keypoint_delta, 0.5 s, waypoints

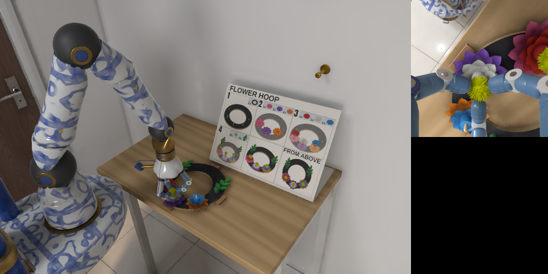R -170 732 781, -1 100 0, 50 0 87, 23, tips 0 -19 132, 16 9 132, -17 9 132. Base. Camera 777, -5 56 83, 100 8 0

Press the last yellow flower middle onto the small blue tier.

R512471558494501479519498524t500488501i511506500m489507500 B500500500
